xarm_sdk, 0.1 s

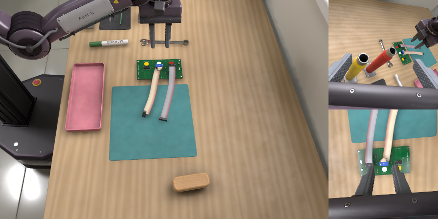R 621 -90 121, 3 -27 -96, -99 -10 0, 31. L 517 227 266, 63 -54 -56, -37 -84 39, 110. Camera 633 -629 693, 1 48 -87, 100 4 3
right.set_servo_cartesian([621.4, -90.1, 121.5, 179.9, -15.7, -83.9])
right.set_gripper_position(240)
left.set_servo_cartesian([517.0, 226.6, 265.8, 145.0, -46.8, 3.2])
left.set_gripper_position(850)

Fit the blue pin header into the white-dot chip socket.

finish()
